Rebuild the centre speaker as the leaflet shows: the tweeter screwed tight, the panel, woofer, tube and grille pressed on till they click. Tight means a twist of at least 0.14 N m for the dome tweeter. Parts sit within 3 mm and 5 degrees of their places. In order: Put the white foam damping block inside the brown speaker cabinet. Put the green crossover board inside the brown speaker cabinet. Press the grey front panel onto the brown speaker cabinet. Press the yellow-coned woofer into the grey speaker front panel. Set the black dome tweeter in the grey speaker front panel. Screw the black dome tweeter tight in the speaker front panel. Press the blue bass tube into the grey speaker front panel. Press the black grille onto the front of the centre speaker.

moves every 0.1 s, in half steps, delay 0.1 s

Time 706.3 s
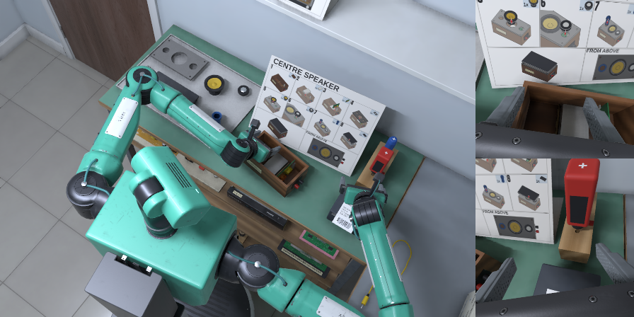C562 R605835407518565574597500476110e601797274 L530846454554563556572500431092e424797475

L421490588500496500500e396488508
L420494590500496500500e394490504
L421496588500496500500e397492497
L421498588501496498500e401498492
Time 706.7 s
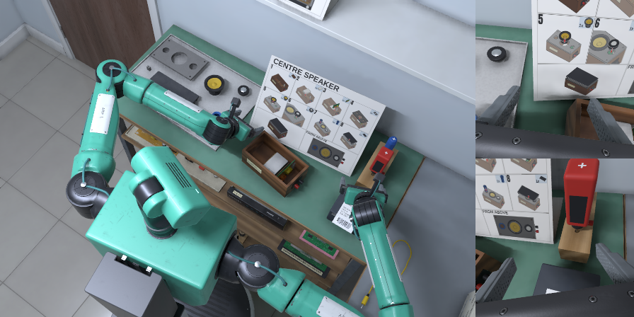C562 R605835407518565574597500476110e601797274 L515844473552563558574500433094e401794478

L423500589501496498500e405498487
L421504588500496500500e411496482
L421506588502496501500e420500482
L421508588502496501500e425498478
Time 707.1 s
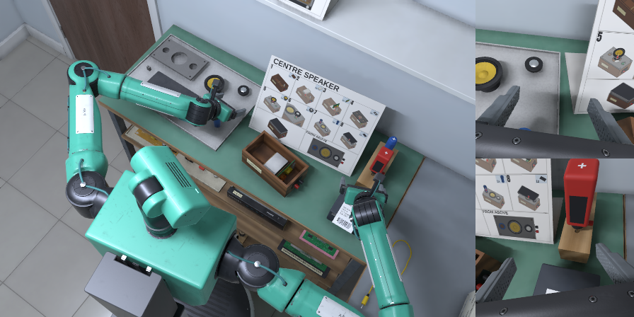C562 R605835407518565574597500476110e601797274 L499844492551562559576500435094e381793475

L421510588501496498500e426500477
L422512586501496498500e436504477
L421514588500496500500e445500476
L421516588500496500500e451500478
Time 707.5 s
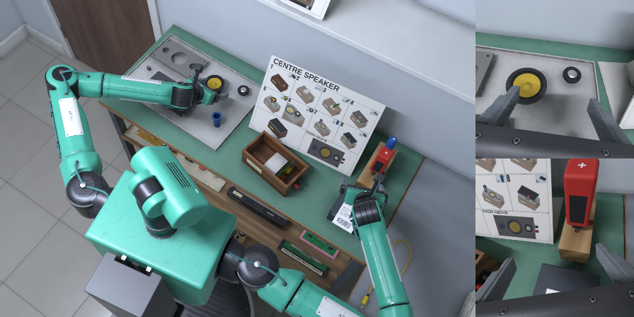C562 R605835407518565574597500476110e601797274 L484846511549562561578500437094e365794471

L422516586501496498500e461504481
L424520585501496498500e468502482
L424522585500496500500
L424526585502496501500
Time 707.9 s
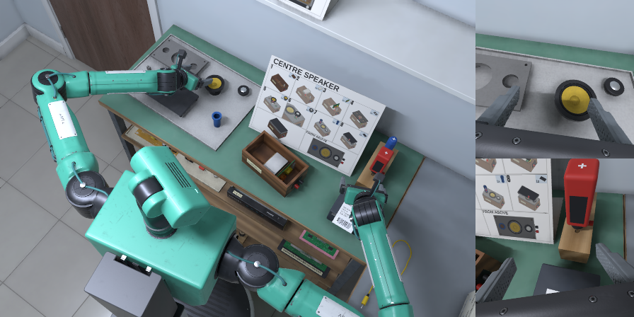C562 R605835407518565574597500476110e601797274 L468850530548561563579500439094e356793466

L429526579502496501500
L454516548
L482502516
L498498499
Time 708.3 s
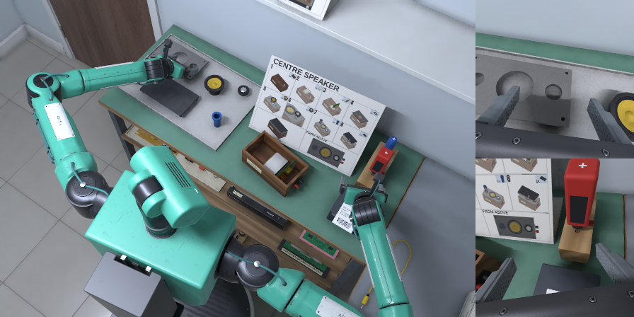C562 R605835407518565574597500476110e601797274 L455855545546561564581500441094e353795465

hold
hold
hold
hold
L503498497
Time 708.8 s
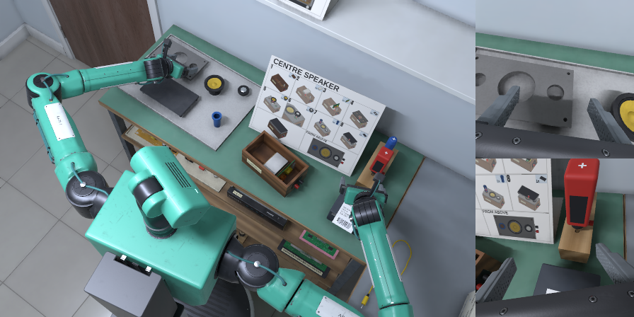C562 R605835407518565574597500476110e601797274 L455855545546561564581501441094e353795465

Le505494504
L500500497
hold
hold
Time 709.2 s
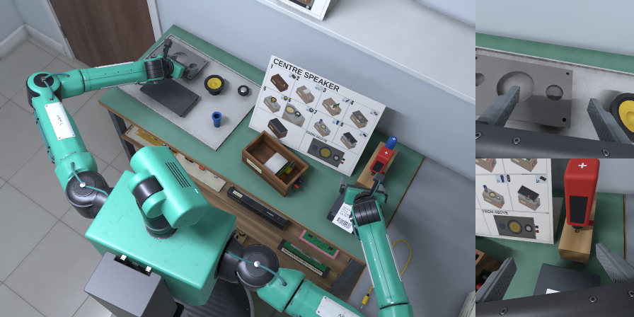C562 R605835407518565574597500476110e601797274 L456855545546561564581501441094e353794465

L509514515
L520532532
L525544539
L524542534
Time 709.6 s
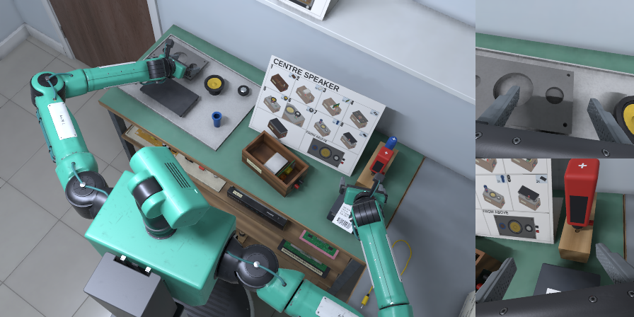C562 R605835407518565574597500476110e601797274 L458859548546561564581501441094e357796467

L514536521e534516515
L504526508501500498500
L497514500
hold
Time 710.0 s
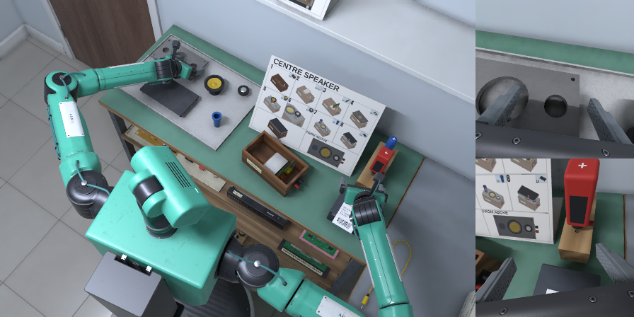C562 R605835407518565574597500476110e601797274 L461867554546561564581500441094e363800470

hold
L500498497
L500498497500500500460
L498498499500500500460
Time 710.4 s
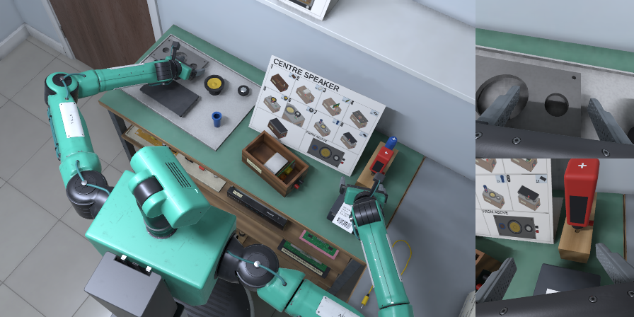C562 R605835407518565574597500476110e601797274 L461868554547561564581500441093e363800470

L498498499500500500460
L498498499500500500490
L498498499500500500490
L498498499500500500490
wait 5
L501474493
L508448483
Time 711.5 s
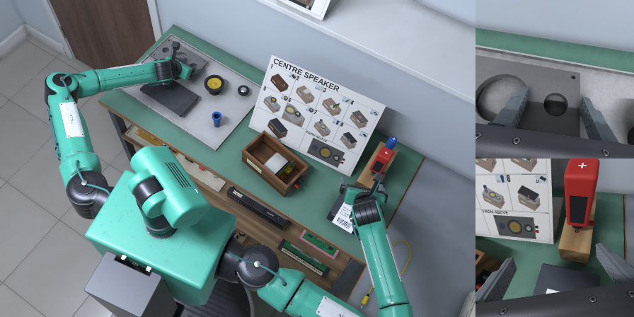C562 R605835407518565574597500476110e601797274 L461868554546561564581500441071e363800470

L523430459500502500500e490466497
L537430432500504500500e490470497
L545436416e493478497
L549446411500504500500e500486500
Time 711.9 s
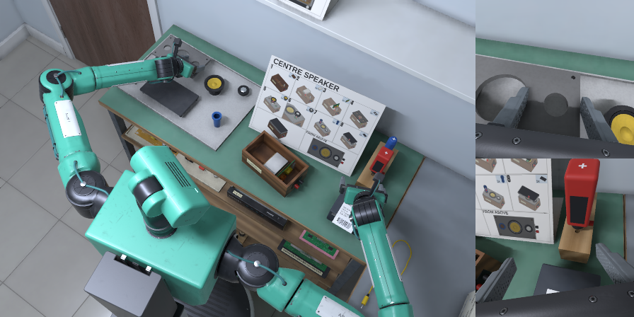C562 R605835407518565574597500476110e601797274 L465856546547561563580500440071e361795469

L550454409e507488503
L551462408500504500500e513488506
L552466403500504500500e521492509
L554472402502504501500e524496512
